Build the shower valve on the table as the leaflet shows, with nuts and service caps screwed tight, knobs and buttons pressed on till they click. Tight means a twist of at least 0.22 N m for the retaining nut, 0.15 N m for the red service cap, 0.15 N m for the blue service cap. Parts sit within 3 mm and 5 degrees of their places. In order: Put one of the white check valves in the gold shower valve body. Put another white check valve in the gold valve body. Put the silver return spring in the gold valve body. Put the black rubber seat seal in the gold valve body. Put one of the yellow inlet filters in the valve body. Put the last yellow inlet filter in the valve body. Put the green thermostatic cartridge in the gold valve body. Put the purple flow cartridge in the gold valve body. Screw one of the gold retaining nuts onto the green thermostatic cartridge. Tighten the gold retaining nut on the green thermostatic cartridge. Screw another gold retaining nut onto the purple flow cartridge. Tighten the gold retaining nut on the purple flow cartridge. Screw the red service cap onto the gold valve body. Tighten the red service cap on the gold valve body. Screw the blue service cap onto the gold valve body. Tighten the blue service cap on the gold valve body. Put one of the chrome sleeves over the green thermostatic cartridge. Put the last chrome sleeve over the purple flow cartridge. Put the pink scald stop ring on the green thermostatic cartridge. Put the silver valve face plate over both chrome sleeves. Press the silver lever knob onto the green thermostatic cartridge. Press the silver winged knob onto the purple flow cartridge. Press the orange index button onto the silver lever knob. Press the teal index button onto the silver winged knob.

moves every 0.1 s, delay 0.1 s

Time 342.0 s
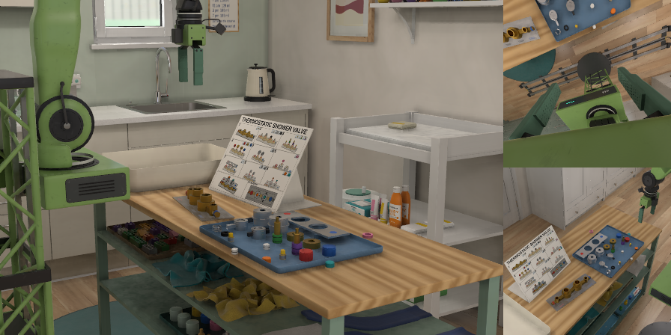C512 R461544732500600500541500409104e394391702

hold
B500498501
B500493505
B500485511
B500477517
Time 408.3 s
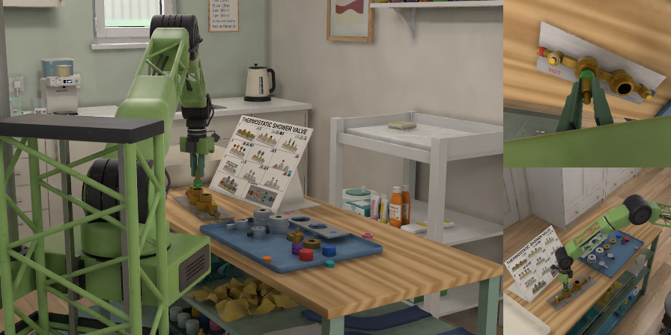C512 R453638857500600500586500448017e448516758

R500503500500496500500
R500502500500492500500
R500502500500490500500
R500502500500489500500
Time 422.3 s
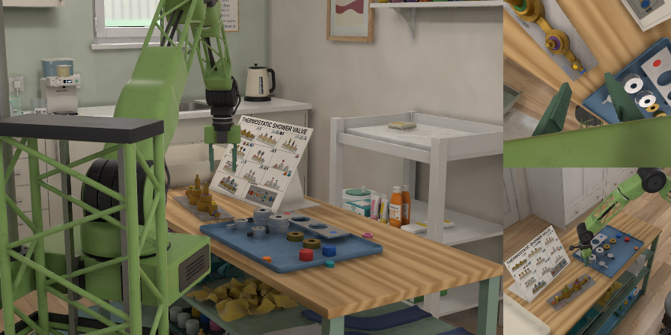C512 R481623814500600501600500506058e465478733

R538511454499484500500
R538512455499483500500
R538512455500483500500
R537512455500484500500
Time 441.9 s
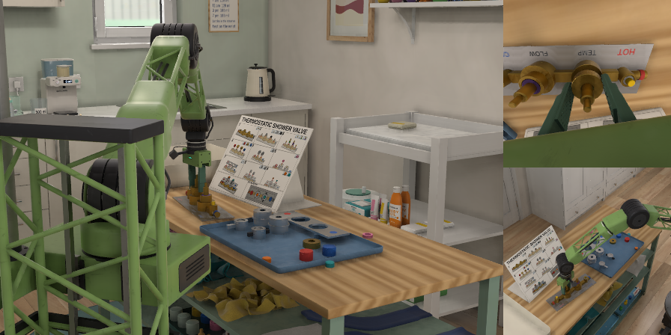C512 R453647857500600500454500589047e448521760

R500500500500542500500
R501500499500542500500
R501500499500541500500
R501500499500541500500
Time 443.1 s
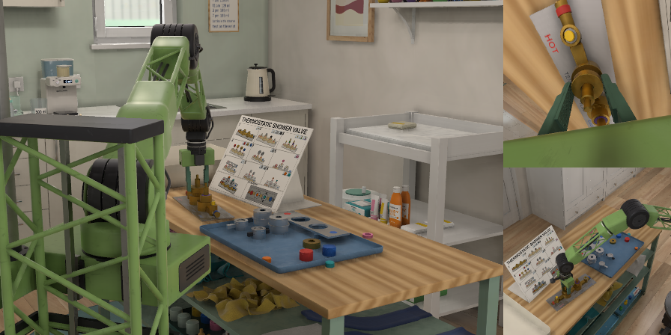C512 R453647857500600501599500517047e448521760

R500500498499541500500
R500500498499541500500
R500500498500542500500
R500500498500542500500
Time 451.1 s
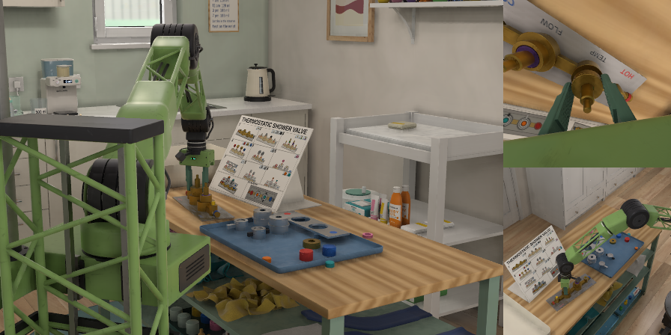C512 R453648857500600500415500552047e448521760

R500500500500542500500
R500500500500542500500
R500500500500541500500
R500500500500541500500
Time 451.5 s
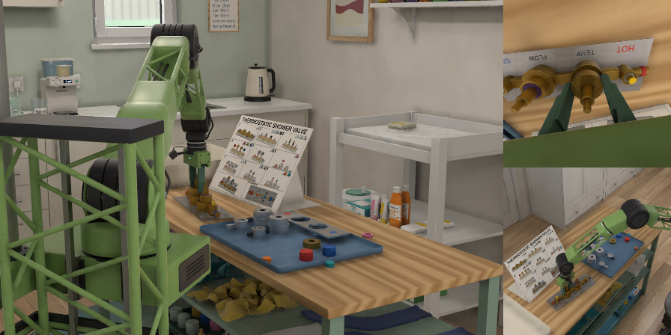C512 R453648857500600500462500592047e448521760

R501500499500541500500
R501500499500541500500
R501500499500542500500
R500500499500542500500
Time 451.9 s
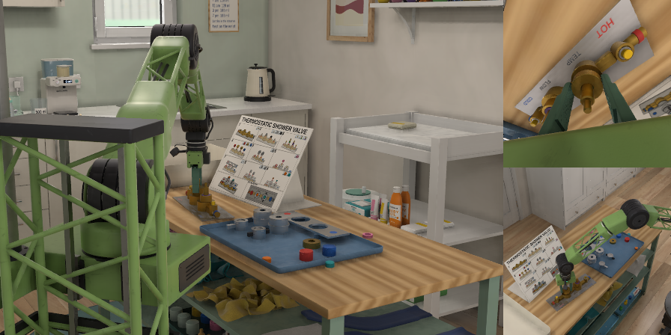C512 R453648857500600500523500597047e448521760

R500500499500541500500
R501500499500541500500
R501500498500542500500
R501500498500542500500
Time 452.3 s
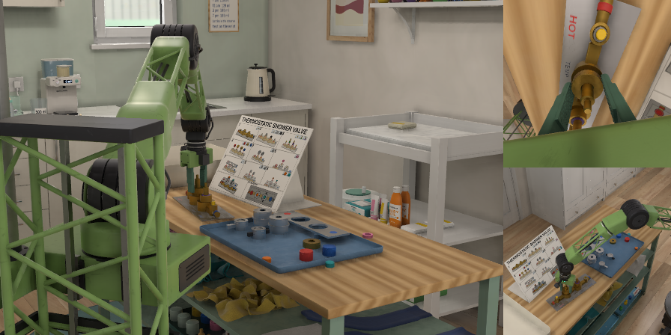C512 R453648857500600500575500566047e448521760

R500500498500541500500
R500500498499541500500
R500500498499542500500
R500500498499542500500
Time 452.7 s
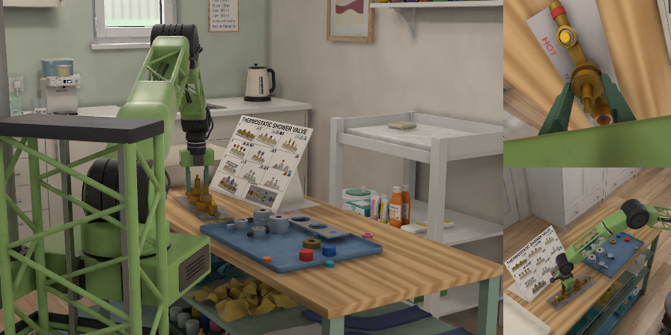C512 R453648857500600501600500509047e448521760

R500500498500541501500
R500500498500541501500
R500500498499541501500
R499500498499541501500
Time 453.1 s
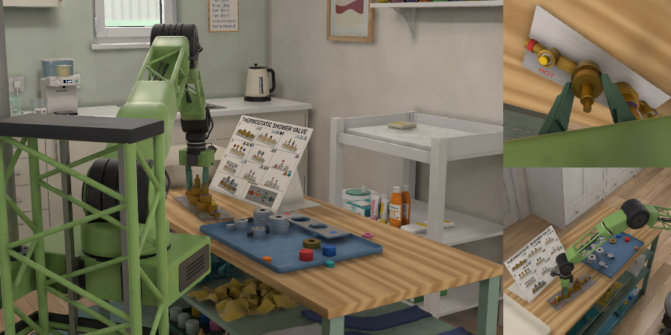C512 R453648857501600501586500449047e448521760

R499500498500542501500
R499500499500542501500
R499500499500541501500
R499500499500541501500
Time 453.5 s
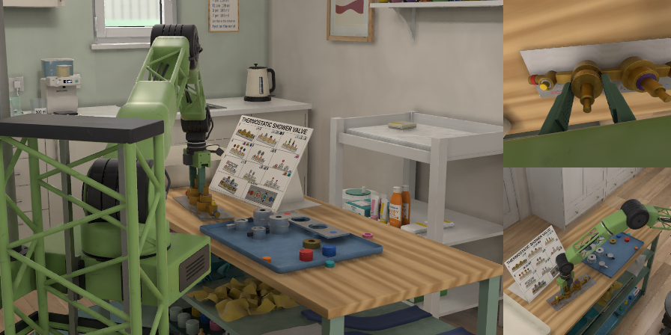C512 R453648857501600500540500408047e448522760

R499500499500541501500
R499500499500542501500
R499500499500542501500
R499500499500541500500
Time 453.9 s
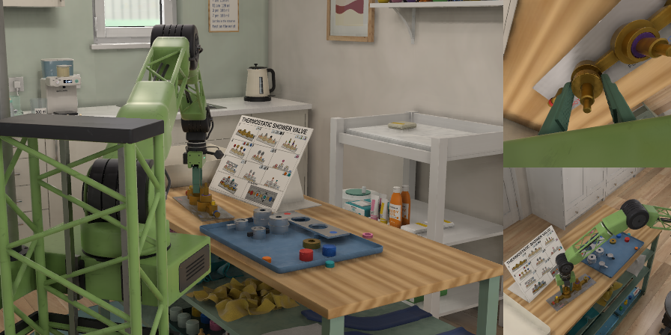C512 R453648857500600500479500402047e448522760

R499500499501541500500
R499500499501541500500
R499500499500542500500
R499500499500542500500
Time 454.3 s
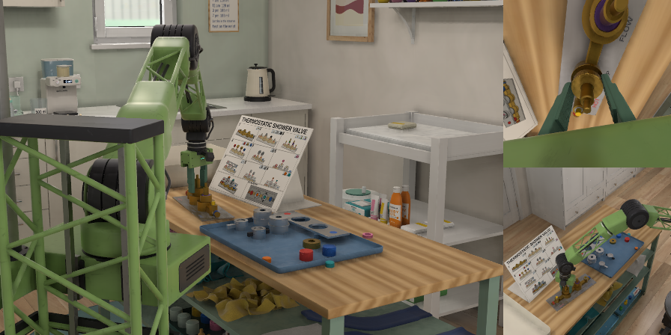C512 R453648857500600500426500433047e448522760

R499500499501541500500
R499500499501541500500
R499500499500532500500
R500500499500516500500
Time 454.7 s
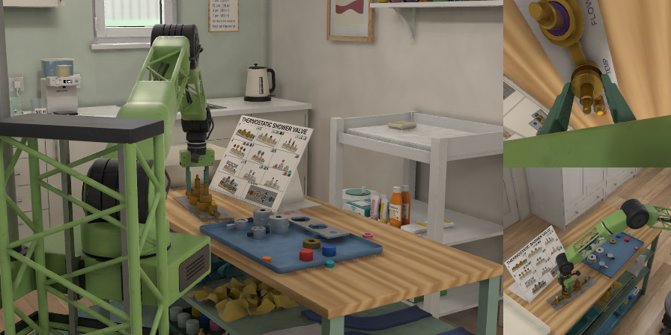C512 R453648857500600500401500484047e448521760

hold
hold
R499500499500499500510
R499500499500499500507
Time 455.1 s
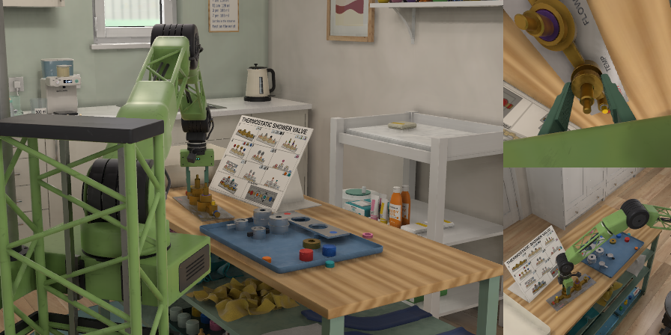C512 R453648857500600500401500488050e448521760

hold
hold
R500500500500497500500
R500500500500483500500
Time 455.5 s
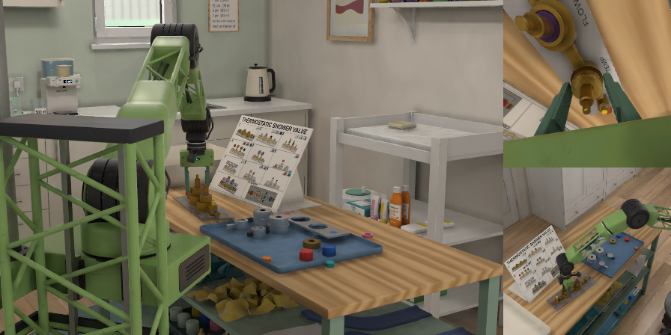C512 R453648857500600501401500485054e448521760

R500500500500468500500
R500500500500461500500
R500500500500460499500
R500500500500460499500
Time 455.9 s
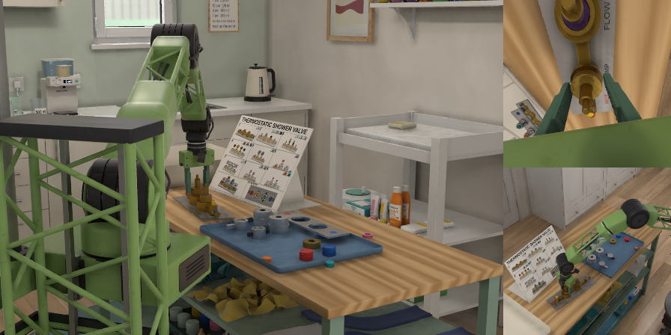C512 R453648857500600500422500437054e448521760

R500500500500460500500
R501500500499460500500
R500500500500460500500
R499500501500460500500
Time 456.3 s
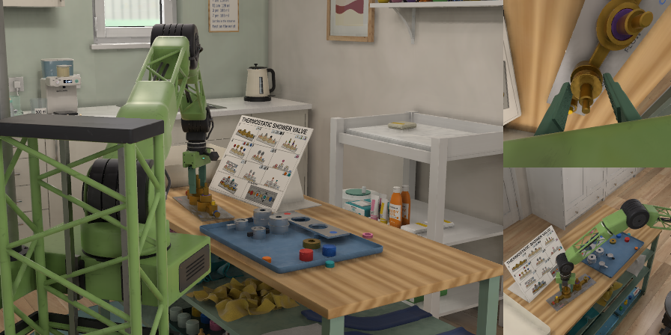C512 R453648857500600500472500404054e448521760

R500499500500460500500
R500501500500460500500
R500500500500460500500
R500500500500460500500
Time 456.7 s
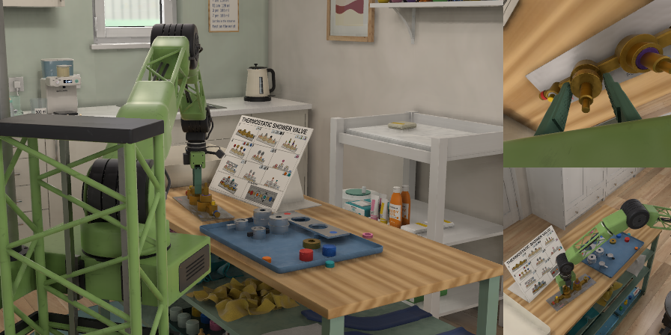C512 R453648857500600500531500405054e448521760

R500500500500460500500
R500500500500460500500
R500500500500460500500
R500500500500460500500
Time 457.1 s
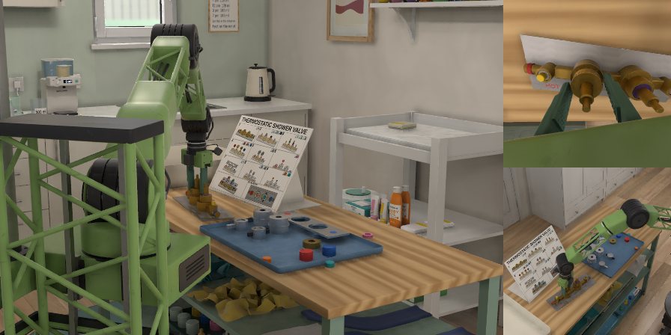C512 R453648857500600500580500440054e448521760

R500500500500461500500
R500500500500473500500
hold
hold
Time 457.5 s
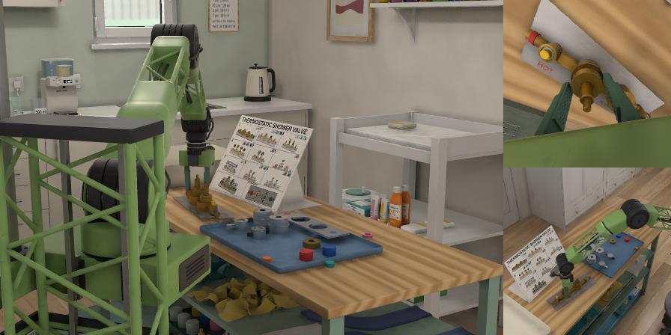C512 R453648857500600500597500475054e448521760

R500500500500500499483
hold
hold
hold
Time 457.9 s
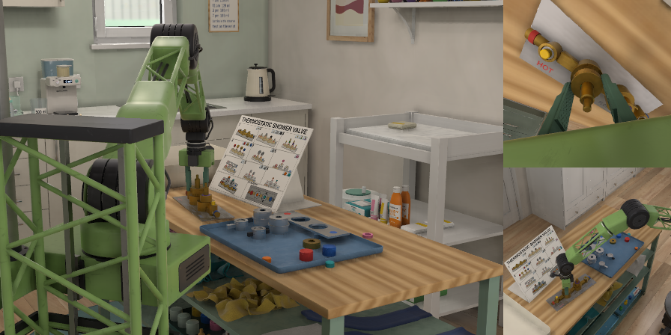C512 R453648857500600500597500475048e448521760

R500500500500501500500
R500500500500513501500
R500500500500529501500
R500500500500537500500
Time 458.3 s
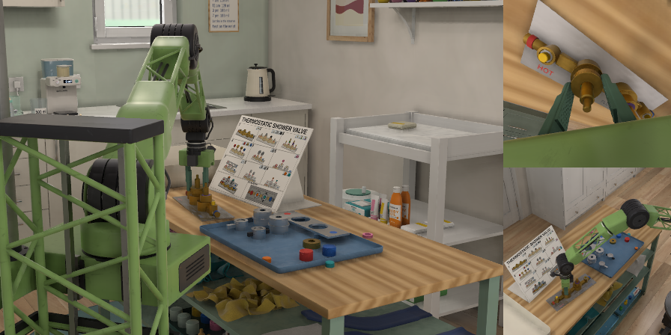C512 R453648857500600500589500455047e448521760

R500500500500538500500
R500500500500539501500
R500500500500539500500
R500500500500539500500
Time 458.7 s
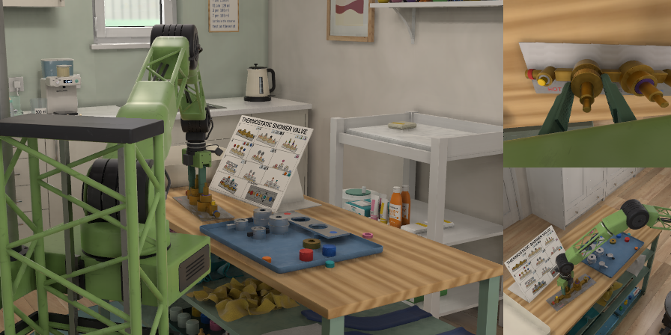C512 R453648857500600500550500413047e448522760

R500500500500538500500
R501500500500538500500
R501500499500539500500
R501500499500539500500
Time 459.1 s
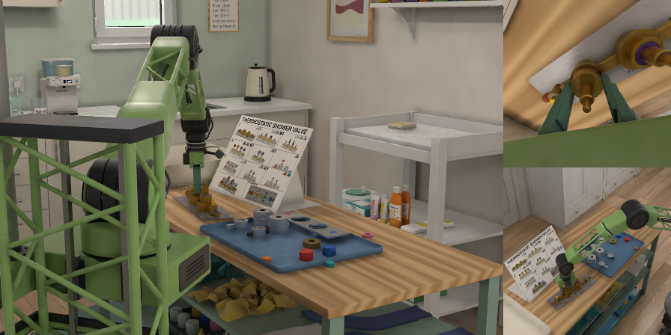C512 R453648857500600500494500400047e448522760

R500500499500539500500
R500500499500539500500
R500500499500538500500
R501500499500526500500
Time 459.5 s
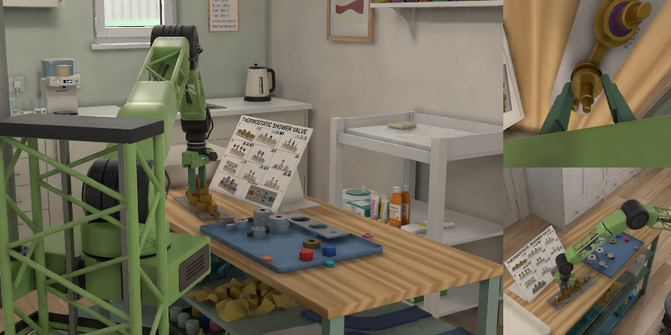C512 R453648857500600500442500419047e448522760

R500500499500512500500
R500500499
hold
R500500499500502500510
